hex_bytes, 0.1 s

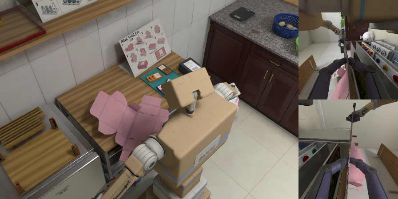R 98 1478 1083, -89 9 -46, -8 -100 -4, 0, tips 0 -6 145, 0 8 146. L -59 1482 832, 63 10 77, -6 100 -8, 0, tips 0 5 145, 0 -9 146. Base. Camera 1484, 0 75 67, 100 0 0

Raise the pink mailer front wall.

80780B802800800800FFF8008008008008008008007CF7FF800800800FFF800800800800800800800800800
